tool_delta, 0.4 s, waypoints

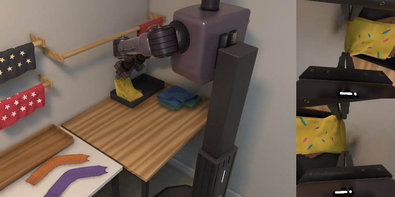R -105 862 1664, -52 80 31, -63 -60 49, 4. L -173 863 1576, -41 79 45, 63 60 -49, 4. Base. Camera 1822, 1 54 84, 100 -3 0

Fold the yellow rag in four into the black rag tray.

R499492510502495506502 L499501515497505506502 B500500500
